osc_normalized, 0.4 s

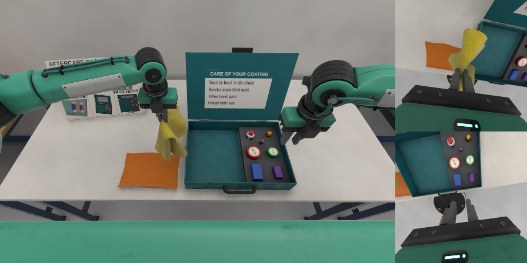R 419 -273 331, 1 0 -100, 1 -100 0, 24. L 537 113 289, 0 0 -100, -2 -100 0, 8. Base. Head 0 54. Camera 127 -7 787, 58 0 -82, 0 -100 0

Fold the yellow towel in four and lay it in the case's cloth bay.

[0.001, 0.014, 0.003, -0.004, 0.001, 0.000, 0.56, 0.001, 0.013, -0.002, -0.004, 0.001, 0.000, 0.90, -0.015, -0.047, 0.000, 0.000, 0.000]
